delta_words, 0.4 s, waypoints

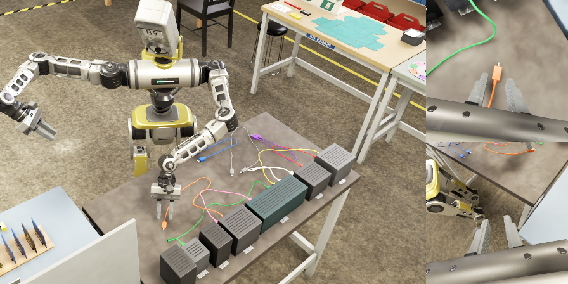R -549 1060 1226, 70 71 1, 1 0 -100, 26. L -92 1250 1008, -1 87 -50, -100 0 2, 33. Base. Camera 1289, 5 65 76, 100 -8 0

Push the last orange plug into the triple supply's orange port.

R up 1 tipaway 0 L right 1 down 21 near 13 tipaway 0 B500500500
